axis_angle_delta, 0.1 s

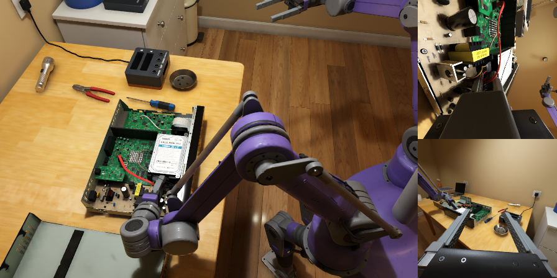R 554 -101 296, 16 98 -7, 98 -17 -7, 80. L 334 466 49, 64 -58 -50, 37 -33 87, 19. Camera -110 615 897, 47 -34 -81, -58 -81 1

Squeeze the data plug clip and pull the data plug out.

right position: 0.0 0.0 0.0
left position: 0.1 -0.1 0.0; rotation: 0.81 -0.58 0.00 0.5; gripper: 1.0
